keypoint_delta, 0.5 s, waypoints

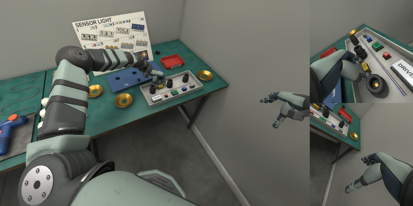R 391 354 216, 0 100 0, 15 0 99, 81, tips 13 -10 103, 18 89 104, 3 90 105, -11 90 102. L 32 525 503, 18 94 -30, -88 2 -47, 21, tips 13 -17 104, 13 -63 106, 5 -37 61, -9 -34 54. Base. Head 22 54. Camera 546, 0 81 58, 100 0 0

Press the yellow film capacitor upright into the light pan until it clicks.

R500500500 L522473488480512531478514550t500500500i500500500m500500500r500500501
